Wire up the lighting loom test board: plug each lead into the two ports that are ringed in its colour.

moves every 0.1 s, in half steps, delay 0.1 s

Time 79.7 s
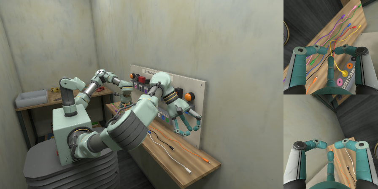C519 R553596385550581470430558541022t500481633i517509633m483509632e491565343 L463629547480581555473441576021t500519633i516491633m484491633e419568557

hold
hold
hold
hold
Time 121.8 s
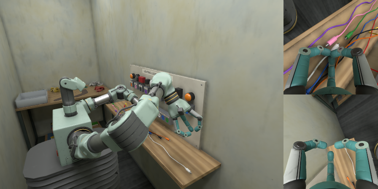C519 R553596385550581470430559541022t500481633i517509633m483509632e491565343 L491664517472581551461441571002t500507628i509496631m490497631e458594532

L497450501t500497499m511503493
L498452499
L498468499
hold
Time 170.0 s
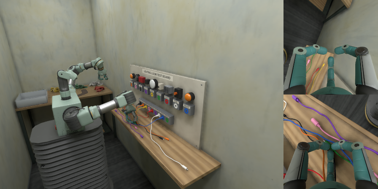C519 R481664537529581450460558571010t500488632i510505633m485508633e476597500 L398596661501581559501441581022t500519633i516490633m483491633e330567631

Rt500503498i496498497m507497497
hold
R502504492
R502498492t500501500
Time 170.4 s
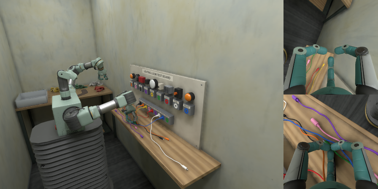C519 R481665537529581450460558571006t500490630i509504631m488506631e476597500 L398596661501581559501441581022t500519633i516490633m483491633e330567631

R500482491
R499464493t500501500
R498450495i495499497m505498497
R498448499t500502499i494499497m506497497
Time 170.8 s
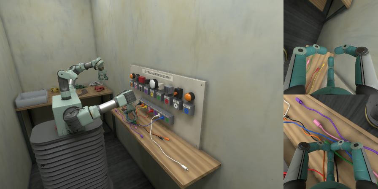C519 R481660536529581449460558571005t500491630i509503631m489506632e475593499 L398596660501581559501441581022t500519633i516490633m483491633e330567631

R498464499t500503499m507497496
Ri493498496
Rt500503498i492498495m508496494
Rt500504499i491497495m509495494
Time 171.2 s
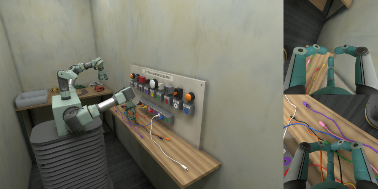C519 R481656537529581449460559571003t500493630i509502631m489506632e474590499 L398596661501581558501442581022t500519633i516490633m483491633e330567631

Rt500504498i490497494m510495493
Rm511495493
Rt500505497i488497493m512494492
hold
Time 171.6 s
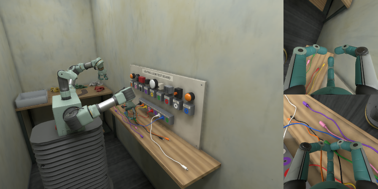C519 R481656536529581449460559571002t500493630i509502632m489505632e474590499 L398596661501581559501441581022t500519633i516490633m483491633e330567631

R499494497i488497493
R500488496500496500500
R502478492498490499500i487496492
R505462487498482499500t500505496
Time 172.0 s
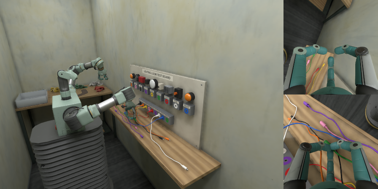C519 R481655536530581449459559569002t500494631i509501632m490504633e474589498 L398596661501581559501441581022t500519633i516490633m483491633e330567631

R509446484496474498500
R511428481497466496500
R513420477497458496500
R518420471497456496500
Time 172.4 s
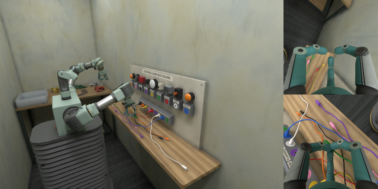C519 R483644534541579455447561559002t500494631i509501632m490504633e472578493 L398596661501581559501441581022t500519633i516490633m483491633e330567631

R524430465496454495500
R533446457496456495500
R540462449496456495500
R547480439497456496500
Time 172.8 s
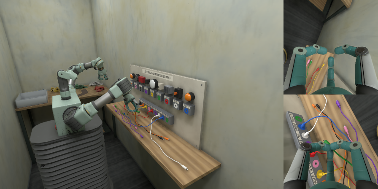C519 R489633527554577466435564541002t500494631i509501632m490504633e472570480 L398596661501581558501441581022t500519633i516490633m483491633e330567631

R553490433497456496500
R556496431498456495500
R557498429498458495500
R556500431498458495500
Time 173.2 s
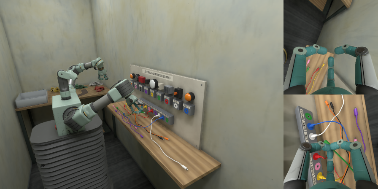C519 R499632516563575482428566521002t500494631i509501632m490504633e475570460 L398596660501581559501441581022t500519633i516490633m483491633e330567631

R556498428498456495500
R557498429501456494500
R557500429501456494500
R556504431501458494500
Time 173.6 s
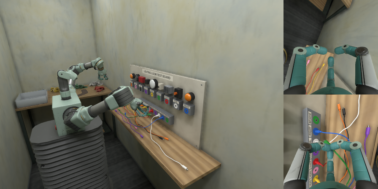C519 R510632505568573499427568502002t500494631i509501632m490504633e475576436 L398596661501581558501442581022t500519633i516490633m483491633e330568631

R555510432500458496500
R553514436501458494500
R554520443501458494500
R557522458501462494500
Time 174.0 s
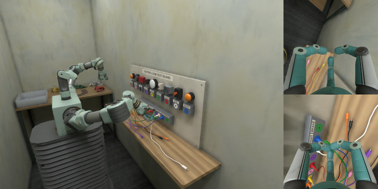C519 R520635494568571518431571483002t500494631i509501632m490504633e470589414 L398596660501581559501441581022t500519633i516490633m483491633e330568631

R559522475502466496500
R556520494502474496500
R549516506501482498500
R534510512501490498500
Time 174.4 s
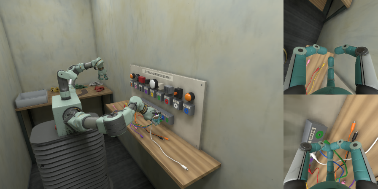C519 R530639492566569530437572472002t500494631i509501632m490504633e468596407 L398596660501581559501441581022t500519633i516490633m483491633e330568631

R521504512
R510500508
hold
R502498501
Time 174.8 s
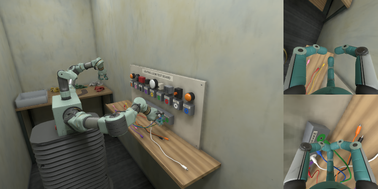C519 R533640493565569531438572471002t500494631i509501632m490504633e470597409 L398596660501581559501441581022t500519633i516490633m483491633e330568631

hold
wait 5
R497496501
hold
hold
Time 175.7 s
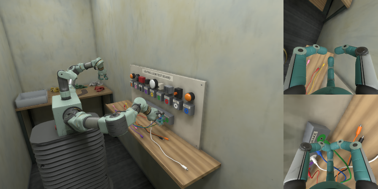C519 R533640494565569531438572471002t500494631i509501632m490504633e470597409 L398596660501581559501441581022t500519633i516490633m483491633e330568631

hold
R505496507
R511496513499498502500
R512500516
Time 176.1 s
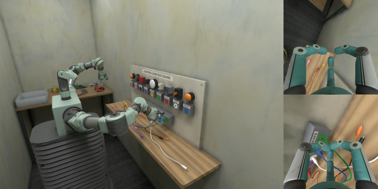C519 R534640495565569531437572471002t500494631i509501632m490504633e471597411 L398596660501581559501441581022t500519633i516490633m483491633e330568631

R508506514
R503510511
R501508510
R501504507
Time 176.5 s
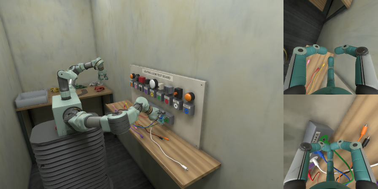C519 R536642497564570531437572470002t500494631i509501632m489504633e472597413 L398596660501581559501441581022t500519633i516490633m483491633e330568631

R504500505
R510496503m512495491
R512494502t500505497
hold
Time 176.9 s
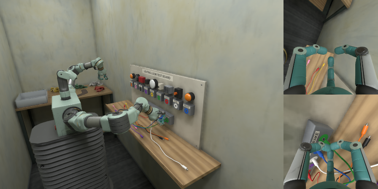C519 R536642497564570532437572470002t500494630i509502632m490505633e473597414 L398596660501581559501441581022t500519633i516490633m483491633e330568631

hold
hold
hold
R509496505
R514494508
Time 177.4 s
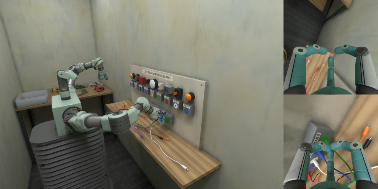C519 R537642498564570532437572470002t500494631i509502632m490505633e473597414 L398596660501581559501441581022t500519633i516490633m483491633e330568631

R521494512
R523494513
R519494511t500505497m512493491
R516498509
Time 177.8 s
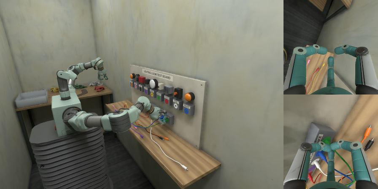C519 R539641499564570532437571470001t500495630i508503630m492509632e474596416 L397595660501581559501441581022t500519633i516490633m483491633e330568631

R505502498i488495494e499494502
R495504493
R491508488t500503498i490495495m506494495
Rt500504497i489495494m507494494
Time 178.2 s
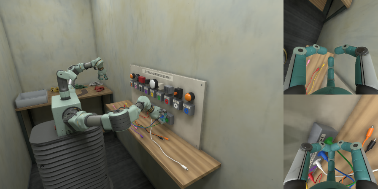C519 R538641499565570532437572470000t500495630i508503631m494505631e473595415 L398596661501581558501442581022t500519633i516490633m483491633e330568631

Rt500505497
hold
Rt500502499i493498497m503497497
Rt500499500i496501499m500500499
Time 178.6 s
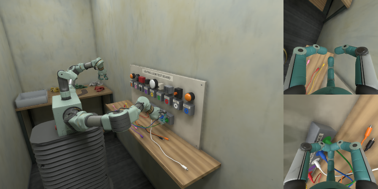C519 R538641499565570532437572470000t500494631i507502631m494504631e473595415 L398596660501581559501441581022t500519633i516490633m483491633e330568631

Rt500496501i500503500m497501500
Rt500491502i506506501m493504501
Rt500488502i509508501m491506501
Rt500490501i510508502m491506502
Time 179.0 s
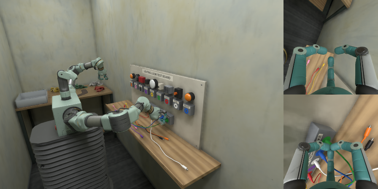C519 R538641498564570532437572470011t500486633i511506631m488507632e473596415 L398596660501581559501441581022t500519633i516490633m483491633e330568631

Rm495503501
Ri503502501
hold
Rt500500501i499499500
R496496498
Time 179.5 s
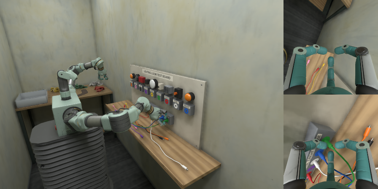C519 R538642498564570532437572470023t500481632i517510633m484510633e473596414 L398596660501581559501441581022t500519633i516490633m483491633e330568631

R495496497
R489492496t500499500
R482486492
R473476487
R464468483500502500500
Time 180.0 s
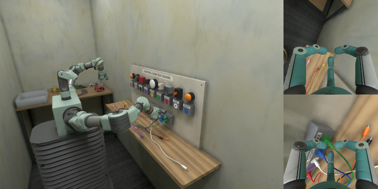C519 R536640497564570532437572470023t500481633i517510633m484510633e472595413 L398596660501581559501441581022t500519633i516490633m483491633e330568631

R456464485500508500500
R448464494499514502500
R442470509498522504500
R439476524498530504500
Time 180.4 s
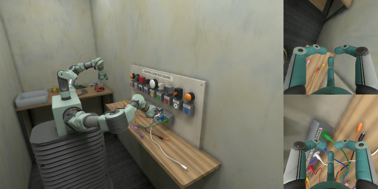C519 R528635495566570528435572473023t500480633i517510633m484510633e470592412 L398596660501581559501441581022t500519633i516490633m483491633e330568631

R437484532497538505500
R438490539499542506500
R437494541499542506500e520438600
R437496541500542504500
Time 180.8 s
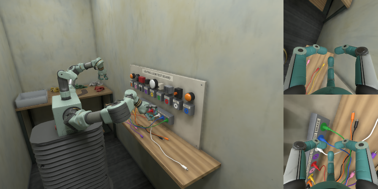C519 R518632501568572512429569488023t500480633i517510633m484510633e474582426 L398596660501581559501441581022t500519633i516490633m483491633e330568631

R437496541500542504500
R437498541499544506500
R437498541499542506500
R438498539501542507500
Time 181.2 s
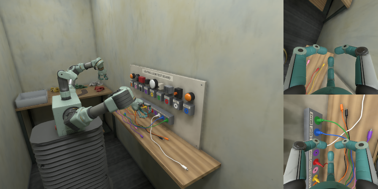C519 R506632508567574494426567507023t500480633i517510633m484510633e475573445 L398596660501581559501441581022t500519633i516490633m483491633e330568631

R438498539502542505500
R440498538502542505500
R440500538502542505500
R444504535502542505500
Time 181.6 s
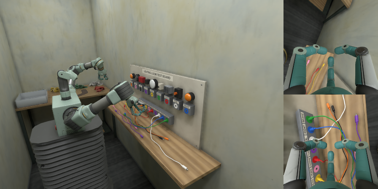C519 R496632515561576478428565527023t500480633i517510633m484510633e474569463 L398596661501581559501441581022t500519633i516490633m483491633e330568631

R449514531502544505500
R458526527503544504500
R468542521504542505500
R476554514504540505500
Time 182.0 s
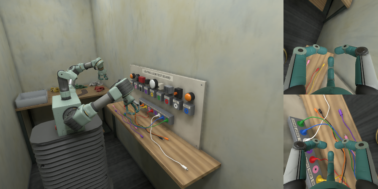C519 R487636520550578464437562546023t500480633i517510633m484510633e474572477 L398596661501581559501441581022t500519633i516490633m483491633e330568631

R481564510504538505500
R484566509503534504500
R484560507504526502500
R487550507502518501500
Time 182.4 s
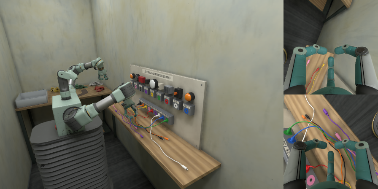C519 R483647522539580455447560560023t500480633i517510633m484510633e477581484 L398596661501581559501441581022t500519633i516490633m483491633e330568631

R491534504502512501500
R495520502
R496510498
hold
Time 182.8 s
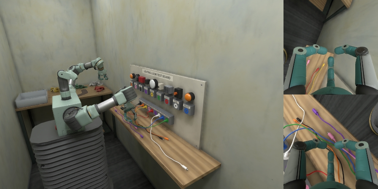C519 R481653524535581453451559564023t500480633i517510633m484510633e478586486 L398596661501581559501441581022t500519633i516490633m483491633e330568631

R499502497
hold
hold
hold
hold
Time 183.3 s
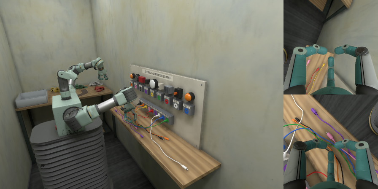C519 R481654524535581453451559564023t500480633i517510633m484510633e478586486 L398596661501581559501441581022t500519633i516490633m483491633e330568631

hold
hold
R500498496
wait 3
R506504485509504505500
R512510470518508510500
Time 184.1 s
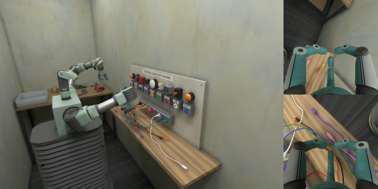C519 R481654523535581453451558565023t500480633i517510633m484510633e478586485 L398596661501581558501441581022t500519633i516490633m483491633e330568631

R522518452525512516500
R525524445531514519500
R527526446530514521500
R523528453527512517500
